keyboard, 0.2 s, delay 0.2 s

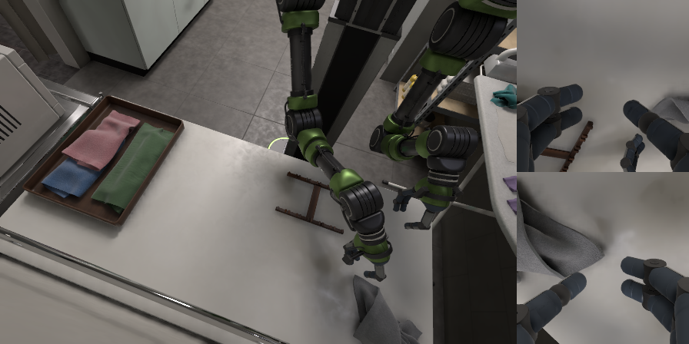R 351 708 109, 15 96 -25, -49 29 82, 31, tips 0 -24 144, 12 25 146, -12 24 146. L 476 642 235, -8 98 -18, 5 -17 -98, 37, tips 0 28 145, 12 -26 146, -12 -26 146. Base. Camera 1628, 8 87 48, 100 -9 0

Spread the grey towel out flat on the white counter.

R> d5 f8 s12 i3 j2 z6
